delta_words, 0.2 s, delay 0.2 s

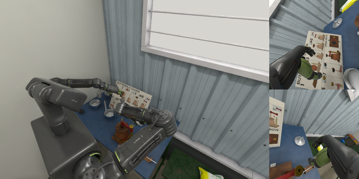R 55 705 593, 14 99 8, 97 -15 21, 44, tips 15 17 124, 24 76 125, 6 76 125, -10 40 66, -21 39 60. L -148 701 890, 13 91 40, -99 15 -1, 72, tips 15 -3 124, 23 -90 125, 7 -90 126, -10 -40 66, -22 -39 60. Base. Camera 961, 1 58 81, 100 -2 0

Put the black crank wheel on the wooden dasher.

R right 53 up 9 near 1 tipaway 3 ccw 14 tipright 7t499500500i500500500m500500500l500500500 L left 39 down 14 away 7 tipnear 3 ccw 17t500500500i500500500m500500500r500500500l501500500
